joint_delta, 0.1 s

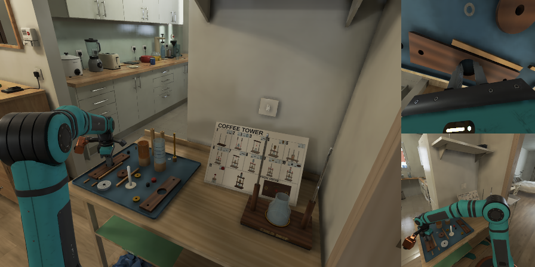R joints -10 10 106 0 64 -90, 711 120 17, 0 1 -100, -98 -18 0, 25. Base. Camera -217 -338 676, 90 -1 -44, 1 -100 4

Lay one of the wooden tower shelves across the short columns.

R500500500500500500507 B500500500
